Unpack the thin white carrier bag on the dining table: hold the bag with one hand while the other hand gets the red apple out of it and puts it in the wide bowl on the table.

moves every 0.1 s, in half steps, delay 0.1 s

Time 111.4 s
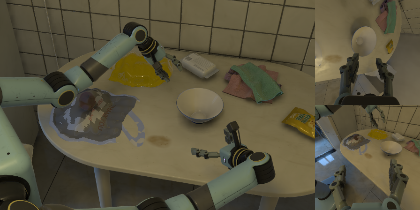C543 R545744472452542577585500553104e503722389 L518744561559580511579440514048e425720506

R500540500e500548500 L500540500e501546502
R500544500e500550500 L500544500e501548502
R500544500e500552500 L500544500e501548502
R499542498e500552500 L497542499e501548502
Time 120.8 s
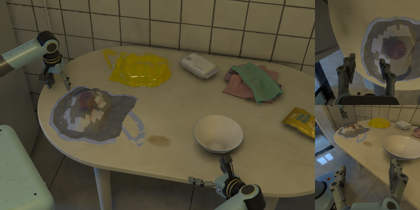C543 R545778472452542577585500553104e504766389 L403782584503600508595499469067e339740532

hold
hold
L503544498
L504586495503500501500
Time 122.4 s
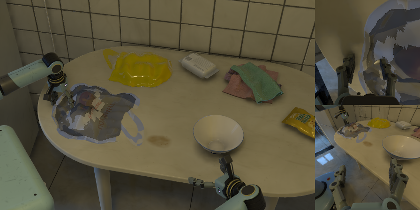C543 R544778472452542577585500553104e504766389 L404805584503599510595500469067e341753527

L500512500500500500483
hold
hold
hold
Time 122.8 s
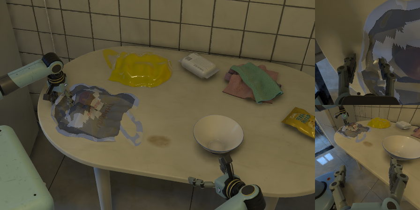C543 R544778472452542577585500553104e504766389 L403805584502599510595501468056e341753527

hold
L502514499
L502514499500500500490
L502514499500500500490
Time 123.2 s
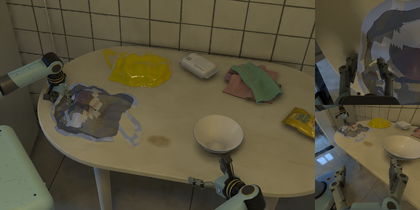C543 R544778472452542577585500553104e504766389 L403804584503599510595501468053e341753527

L502514499500498500490
L500514500500498500490
L500514500500498500490
L502516499499500498490
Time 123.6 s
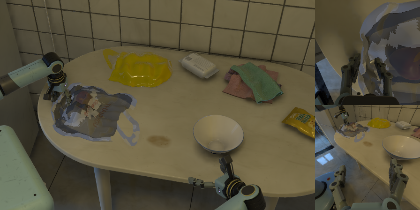C543 R544778472452542577585500553104e504766389 L404804584503599510595501468038e341753527

hold
L502516499500500500490
L502514499500498500490
L502514499499498498490
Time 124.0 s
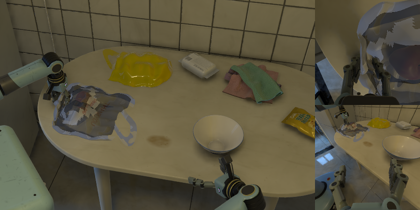C543 R544777472452542577585500553104e504766389 L404804584502599510595501468025e341753527

L500512500499498498490
L500510500500500500490
L502508499500500500492
L503504498501500497494
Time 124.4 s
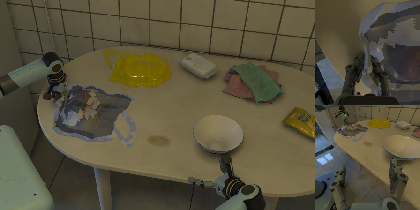C543 R544778472452542577585500553104e504766389 L403804584502600510595501468009e341753527

L503502498
L502498499
L502496499
hold
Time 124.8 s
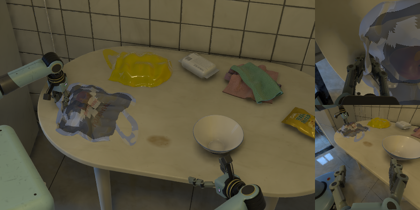C543 R544778472452542577585500553104e504766389 L404804584503599510595500468003e341753527

L499498498500500500495
hold
hold
hold
